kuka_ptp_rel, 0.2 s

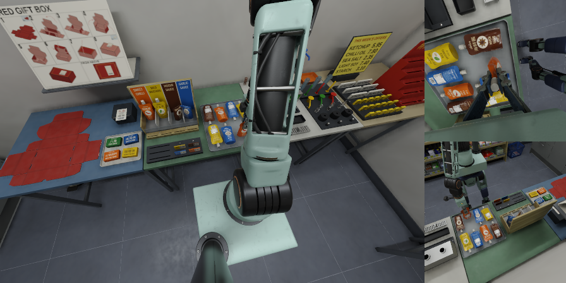R joints 6 33 -18 121 21 28 -131, 410 -151 126, 1 0 -100, -100 -2 -1, 11. Torso joints 438. Base. Camera -14 121 758, 49 -10 -87, -20 -98 0

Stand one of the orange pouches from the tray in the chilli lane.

PTP_REL {A1 -4.01, A2 -3.74, A3 -1.97, A4 -0.01, A5 -2.48, A6 3.68, A7 4.46}
GRIP(9.9)
